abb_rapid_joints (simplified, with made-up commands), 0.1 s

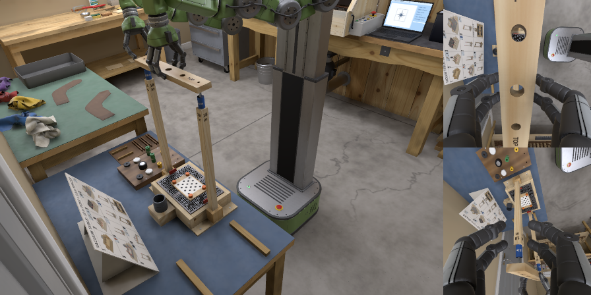R joints 20 29 72 19 96 -151 -100, 624 -261 1234, 19 46 -87, -93 38 0, 34, tips 19 -25 147, 18 25 146, -18 25 146, -18 -24 146. L joints -15 76 24 12 60 -149 76, 678 40 1265, -2 2 -100, -100 0 2, 47, tips 18 32 146, 18 -32 146, -18 -32 146, -18 32 146. Torso joints 832. Base. Camera 1174 908 1663, -50 -63 -60, -75 66 -6
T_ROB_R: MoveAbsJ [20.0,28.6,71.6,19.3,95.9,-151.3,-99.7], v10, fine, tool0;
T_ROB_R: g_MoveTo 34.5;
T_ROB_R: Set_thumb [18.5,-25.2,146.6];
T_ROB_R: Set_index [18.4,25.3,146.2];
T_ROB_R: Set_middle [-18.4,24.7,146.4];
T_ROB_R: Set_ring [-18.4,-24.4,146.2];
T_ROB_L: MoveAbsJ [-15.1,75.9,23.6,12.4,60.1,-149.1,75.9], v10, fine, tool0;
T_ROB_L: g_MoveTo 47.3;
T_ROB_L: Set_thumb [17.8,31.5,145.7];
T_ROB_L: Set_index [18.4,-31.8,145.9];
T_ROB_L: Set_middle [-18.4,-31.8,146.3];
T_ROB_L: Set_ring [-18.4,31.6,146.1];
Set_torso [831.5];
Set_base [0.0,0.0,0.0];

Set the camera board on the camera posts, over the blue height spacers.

T_ROB_R: MoveAbsJ [19.9,28.6,71.7,19.3,96.0,-151.3,-99.6], v10, fine, tool0;
T_ROB_R: g_MoveTo 34.7;
T_ROB_R: Set_index [18.4,25.4,146.1];
T_ROB_R: Set_middle [-18.4,24.4,146.4];
T_ROB_R: Set_ring [-18.4,-24.3,146.1];
T_ROB_L: MoveAbsJ [-15.2,74.1,24.3,13.1,59.5,-148.5,75.5], v80, fine, tool0;
T_ROB_L: g_MoveTo 32.4;
T_ROB_L: Set_thumb [17.9,5.5,136.7];
T_ROB_L: Set_index [19.4,6.2,129.9];
T_ROB_L: Set_middle [-17.4,5.2,132.3];
T_ROB_L: Set_ring [-17.4,-4.4,132.1];
Set_base [-0.1,0.1,0.0];
